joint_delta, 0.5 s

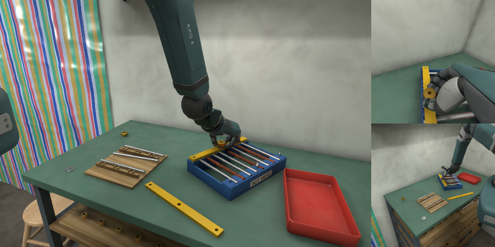R joints 40 64 96 -27 46, 568 -388 69, 51 14 -85, 25 -97 -1, 21, tips 15 28 123, 23 65 125, 5 64 125. Torso joints 765. Base. Camera -112 -331 393, 93 8 -36, 9 -100 0

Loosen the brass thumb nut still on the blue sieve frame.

R481487412702078485t503531488i497481493m500484492 B500500500
